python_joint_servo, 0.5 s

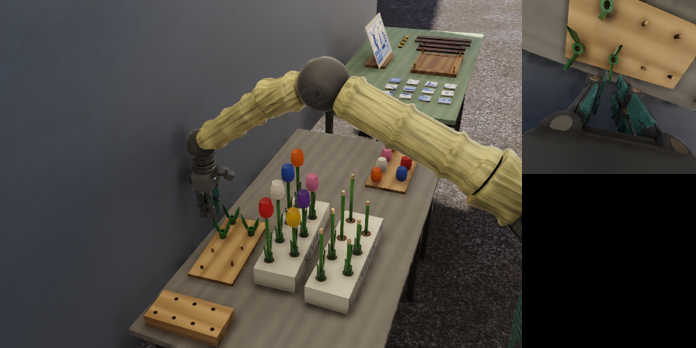R joints 120 27 -23 65 9 -53 -18, 791 -729 110, 0 0 -100, 37 93 0, 19. Torso joints 617. Base. Camera 619 574 1043, 1 -85 -53, -100 3 -5
arm.servo_j([2.099, 0.476, -0.405, 1.129, 0.159, -0.919, -0.317])
arm.gripper.move(0.019)
torso.move(0.617)
base.move(0.000, 0.000, 0.000)

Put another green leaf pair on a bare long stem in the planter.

arm.servo_j([2.065, 0.485, -0.389, 1.109, 0.164, -0.907, -0.317])
